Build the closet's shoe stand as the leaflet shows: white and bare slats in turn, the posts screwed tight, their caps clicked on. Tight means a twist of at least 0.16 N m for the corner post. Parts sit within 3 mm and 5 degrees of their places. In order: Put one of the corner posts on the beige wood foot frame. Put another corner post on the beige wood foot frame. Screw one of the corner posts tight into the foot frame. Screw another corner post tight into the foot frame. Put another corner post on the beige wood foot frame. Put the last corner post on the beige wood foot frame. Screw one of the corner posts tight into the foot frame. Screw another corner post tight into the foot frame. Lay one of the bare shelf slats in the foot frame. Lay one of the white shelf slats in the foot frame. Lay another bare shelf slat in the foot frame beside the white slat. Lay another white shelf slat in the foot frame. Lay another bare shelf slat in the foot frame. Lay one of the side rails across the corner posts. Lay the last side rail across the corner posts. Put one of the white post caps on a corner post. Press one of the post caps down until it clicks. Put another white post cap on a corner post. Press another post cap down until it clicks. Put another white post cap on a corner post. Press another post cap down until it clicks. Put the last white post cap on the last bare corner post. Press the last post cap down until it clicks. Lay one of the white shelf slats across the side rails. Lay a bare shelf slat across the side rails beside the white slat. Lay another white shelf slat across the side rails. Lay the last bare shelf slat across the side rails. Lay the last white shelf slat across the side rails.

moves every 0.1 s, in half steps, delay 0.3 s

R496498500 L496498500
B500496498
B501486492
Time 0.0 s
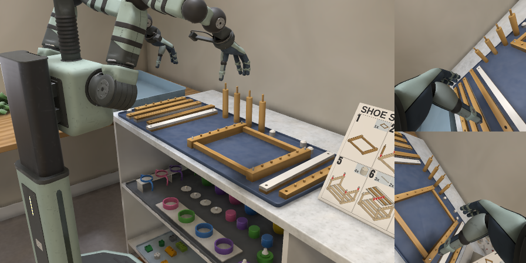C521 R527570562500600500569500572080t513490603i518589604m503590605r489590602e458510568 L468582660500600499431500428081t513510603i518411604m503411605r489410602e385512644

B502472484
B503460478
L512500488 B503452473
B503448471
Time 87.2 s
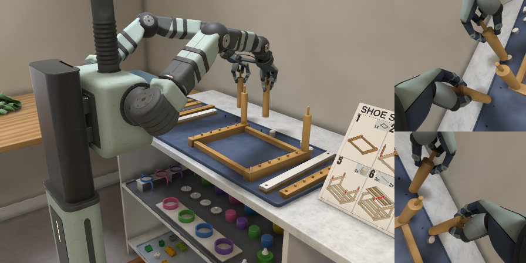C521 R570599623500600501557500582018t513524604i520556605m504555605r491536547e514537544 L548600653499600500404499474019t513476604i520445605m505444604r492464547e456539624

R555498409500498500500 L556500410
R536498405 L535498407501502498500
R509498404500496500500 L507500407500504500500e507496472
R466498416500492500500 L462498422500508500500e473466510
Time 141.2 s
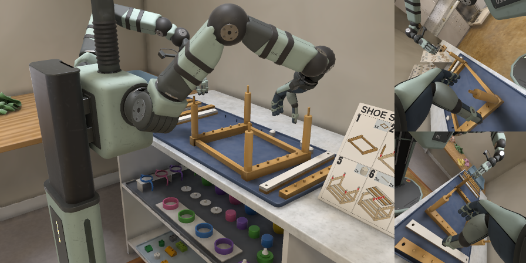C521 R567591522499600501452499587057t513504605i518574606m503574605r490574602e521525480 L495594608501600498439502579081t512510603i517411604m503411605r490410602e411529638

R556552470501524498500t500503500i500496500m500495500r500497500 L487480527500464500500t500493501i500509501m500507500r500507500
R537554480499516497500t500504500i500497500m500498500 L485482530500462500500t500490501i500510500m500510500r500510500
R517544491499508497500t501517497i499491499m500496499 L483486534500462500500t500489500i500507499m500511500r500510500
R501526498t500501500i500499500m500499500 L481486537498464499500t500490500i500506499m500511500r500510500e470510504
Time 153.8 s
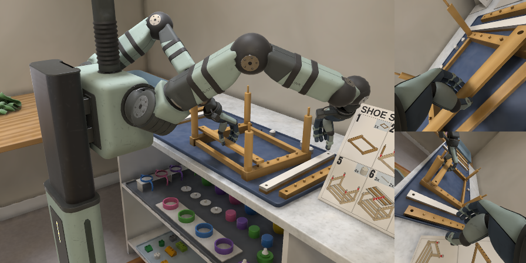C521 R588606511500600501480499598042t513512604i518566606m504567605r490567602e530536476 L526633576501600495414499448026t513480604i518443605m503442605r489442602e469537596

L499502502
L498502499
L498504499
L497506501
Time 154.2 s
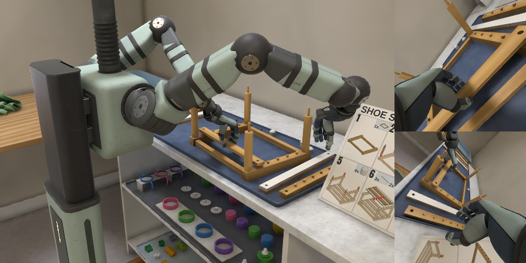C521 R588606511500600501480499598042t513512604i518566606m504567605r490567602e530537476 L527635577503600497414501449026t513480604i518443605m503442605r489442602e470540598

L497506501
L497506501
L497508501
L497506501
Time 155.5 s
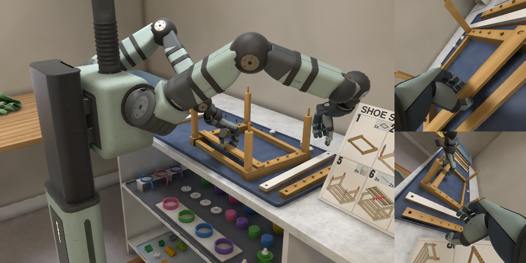C521 R586601517500600500472499596042t513512604i518566606m504567605r490567602e530536478 L527638576503600497414501448028t513482604i518442605m503442605r489442602e471542598

R476536574501466503500 L497496501i500499500
R478562561501470503500 L495494501
R482582543499476502500 L491480511500504500500
R487592527500482500500 L485462522500508500500i500499500m500499500r500499500
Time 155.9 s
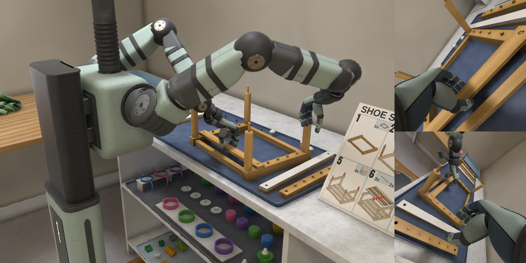C521 R581602532497600500451499587042t513512604i518566606m504567605r490567602e535539488 L527637577503600497414501448031t513484604i518441605m503440605r489440602e471541598

R491592516500488500500 L478440538498512499500t500499500r500498500
R494584506500492500500 L472424549500516500500i500499500
R496566502 L469416554500520500500i500499500
R496542500500498500500 L468416555500520500500
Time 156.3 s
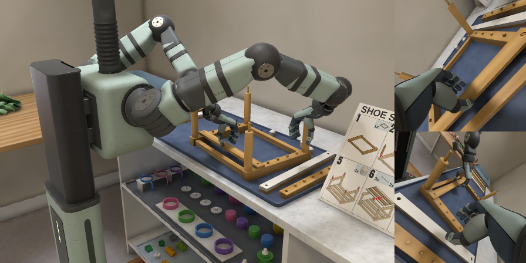C521 R578623541496600498437499577042t513512604i518566606m504567605r490567602e541549497 L524630581503600496412501453032t513483604i518440605m503439605r489439602e465535604

R496520500500498500500 L465418561500522500500
L464422567500524500500
L461428572500526500500e400498574
L459434575500528500500t500502500i500498500m500498500r500499500e400510569
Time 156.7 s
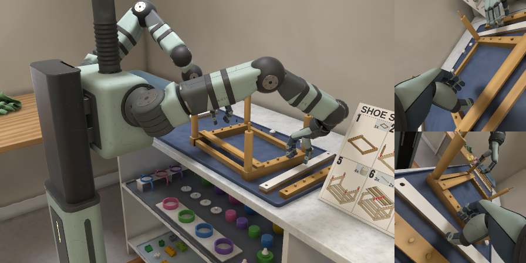C521 R578634541495600498435498576042t513512604i518566606m504567605r490567602e543556499 L519614592503600496406501465031t513483604i518439605m503439605r489438602e445525619

L458444580500532500500t500505500i500495500m500495500r500495500e402520561
L456452583502534501500e410528552
L453462586502534501500
L452468588500536500500t500502500
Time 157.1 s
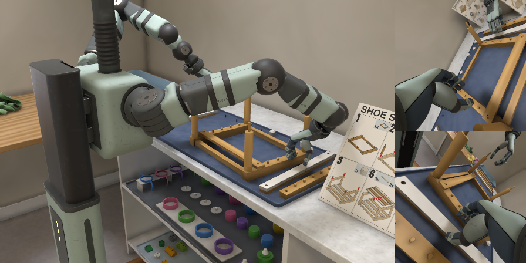C521 R578634541495600498435498576042t513512604i518566606m504567605r490567602e544556499 L510599608502600495401501486033t513483604i518438605m503438605r489437602e422526634

L453478589502536501500
L453488589502536501500
L454498587502538501500
L454504587502538501500
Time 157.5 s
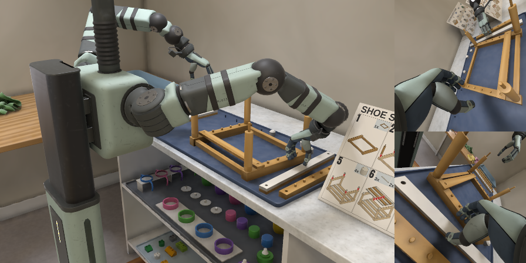C521 R578634541495600498435498576042t513512604i518566606m504567605r490567602e544556499 L500591627501600494401501512041t513488604i518434605m503434605r489433602e406533642

L453512589502536501500
L452522588500534500500
L453532586500532500500
L455540585502532501500
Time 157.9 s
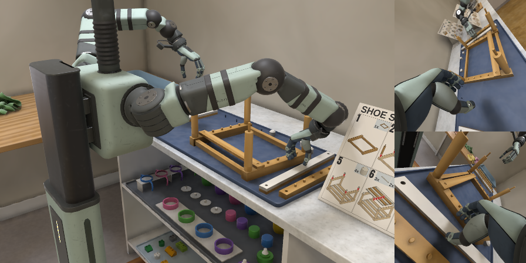C521 R578634541495600498435499576042t513512604i518566606m504567605r490567602e544556499 L490592646499600495408501540042t513488604i518434605m503434605r489433602e401537644

L457548582502528501500
L459556578502526501500
L460564574502522501500
L463570569502520501500
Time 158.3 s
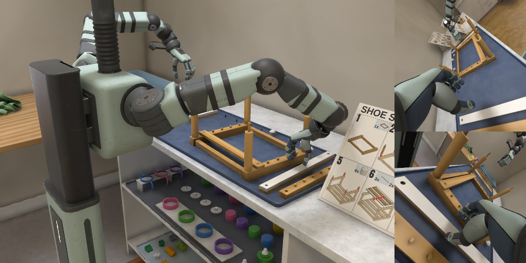C521 R578634541496600498435499576042t513512604i518566606m504567605r490567602e544556499 L480599665498600495420501561042t513488604i518434605m503434605r489433602e406539646

L466574563500518500500
L468578560500514500500
L471578555500512500500
L473572547502510501500
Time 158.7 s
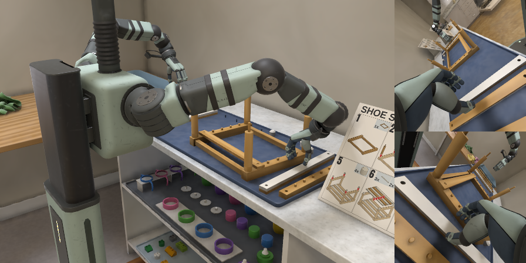C521 R578634541496600498435499576042t513512604i518566606m504567605r490567602e543556499 L472614681497600496431501573042t513488604i518434605m503434605r489433602e415548650

L479556536502508501500
L484536523
L492516509501502498500
hold
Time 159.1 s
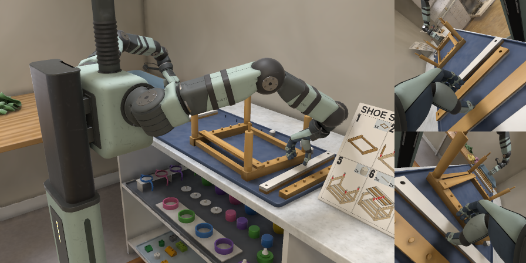C521 R578634541496600498435499576042t513512604i518566606m504567605r490567602e543556499 L466630693496600496438501579042t513488604i518434605m503434605r489433602e423563654

L498498496
hold
hold
hold
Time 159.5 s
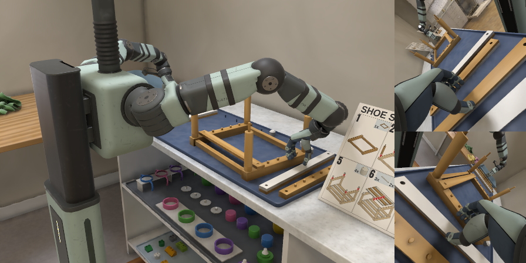C521 R578634541496600498435499576042t513512604i518566606m504567605r490567602e543556499 L464634696497600496440501580042t513488604i518434605m503434605r489433602e424566654

hold
hold
hold
L500498496
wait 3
R498520499
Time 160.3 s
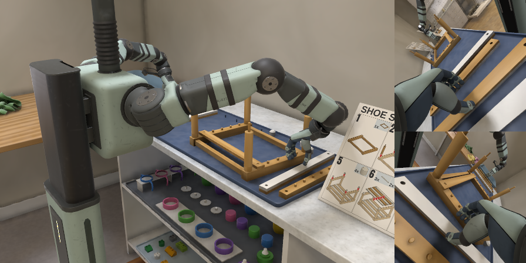C521 R578634541496600498435499576042t513512604i518566606m504567605r490567602e543556499 L465634695497600496439501580042t513488604i518434605m503434605r489433602e424566654

R500538500t500502500i500498500m500498500r500498500
R500544500t500505500i500494500m500495500r500495500
R500538500t500509500i500491500m500492500r500492500
R498522499t500511500i500490500m500490500r500490500
Rt500506500i500498499m500495500r500494500
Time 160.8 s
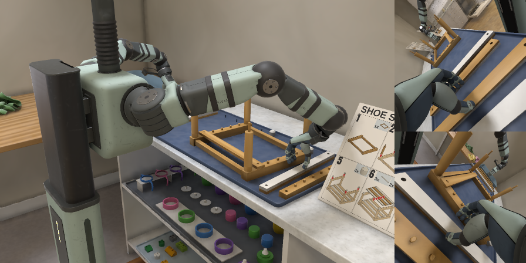C521 R578640541495600498435499576038t513514604i518564606m504565605r490565602e545560500 L465634695497600496439501580042t513488604i518434605m503434605r489433602e424566654

Rt500503499i500498499m500501499r500499500
Rt501510497i499494498m500500499r500498499
Rt502517495i499491498m500498499r500497499
Rt501515496m500497499r500497499
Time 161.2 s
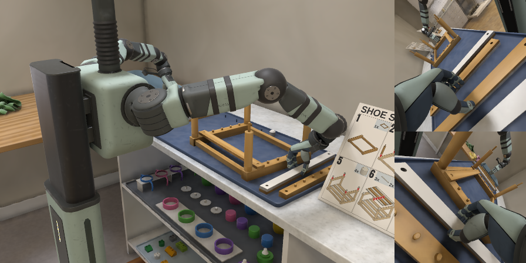C521 R578643542496600498435498576027t513519605i518559605m504559606r490558602e545562501 L464634695497600496439501580042t513488604i518434605m503434605r489433602e424566654

Rt501517496i500489498m500494499 L498498496
hold
Ri500489497m500495499
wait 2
R499496497
R499478497
R497458498
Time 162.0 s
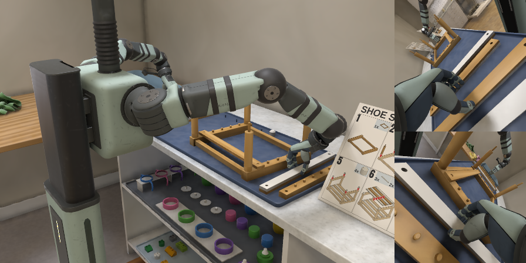C521 R578643542495600498435498576025t513520604i518557605m503558605r489558602e545562501 L465634695497600496439501580042t513488604i518434605m503434605r489433602e424566654

R496452500
R496458500
R497474498502500501500 L498498496
hold
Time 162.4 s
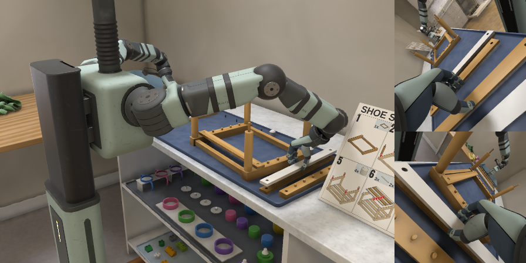C521 R579636542496600498435498576025t513520604i518557605m503558605r489558602e544558500 L465634695497600496439501580042t513488604i518434605m503434605r489433602e424566654

hold
hold
hold
hold
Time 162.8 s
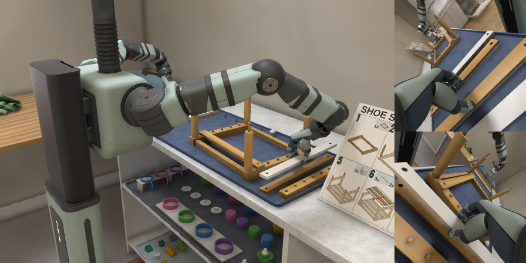C521 R578633542495600499435498576025t513520604i518557605m503558605r489558602e544556499 L465634695497600496439501580042t513488604i518434605m503434605r489433602e423566654

hold
Re498494492
Re496488486
Re496490486
hold
Re499498490
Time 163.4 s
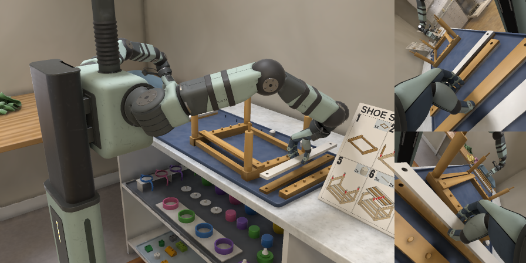C521 R579633542495600499435498576025t513520604i518557605m503558605r489558602e543554497 L465634695497600496439501580042t513488604i518434605m503434605r489433602e423566654

hold
Re500502488
R498498499
hold
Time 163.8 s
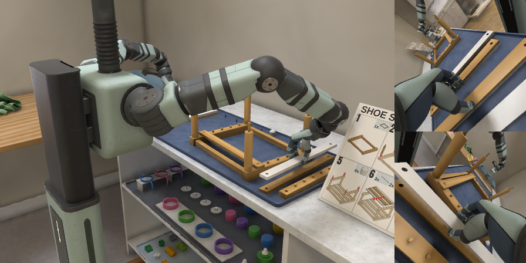C521 R578633542495600499435498576025t513520604i518557605m503558605r489558602e543553494 L465634695497600496439501580042t513488604i518434605m503434605r489433602e423566654

Re505512496
hold
R498494496e504512498
R501478491500506500500e500502493
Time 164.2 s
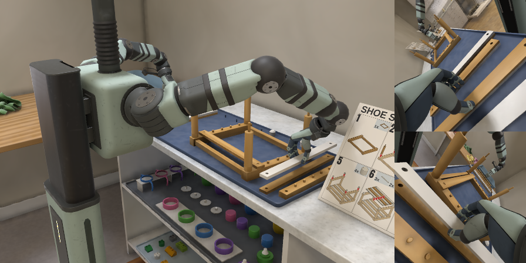C521 R579633542496600499435498576025t513520604i518557605m503558605r489558602e543554492 L464634695497600496439501580042t513488604i518434605m503434605r489433602e423566654

R505454484500514500500
R510428478500520500500
R513410473500526500500
R515400470499530502500
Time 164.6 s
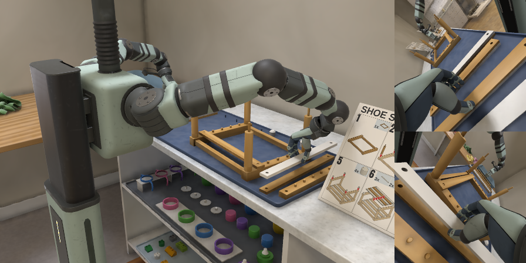C521 R579628540495600499438498579025t513520604i518557605m503558605r489558602e542553489 L465634695497600496439501580042t513488604i518434605m503434605r489433602e423566654

R513398470499530502500
R504404481498532499500
R493414496498536499500
R479432513499538502500
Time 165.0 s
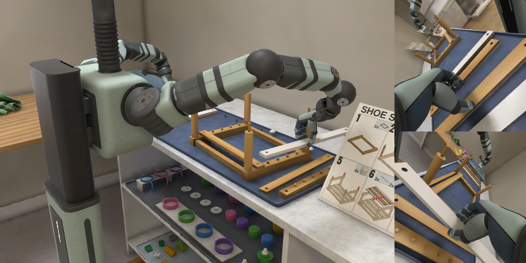C521 R583608534495600500457498590025t513520604i518557605m503558605r489558602e536544481 L464634695497600496439501580042t513488604i518434605m503434605r489433602e423566654

R464452530499536502500
R451470545500536500500e487508462
R442484557500538500500
R436492562498536499500
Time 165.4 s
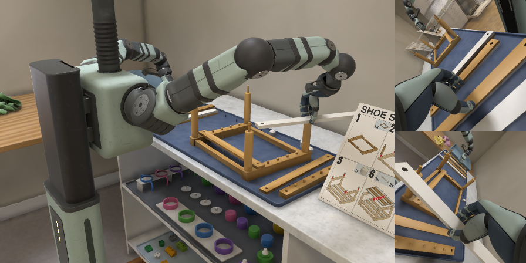C521 R579593537495600500483499599025t513520604i518557605m503558605r489558602e530538473 L464634695497600496439501580042t513488604i518434605m503434605r489433602e423566654

R433496568498536499500
R429498570499538502500
R429498570501538503500
R430498568500538500500
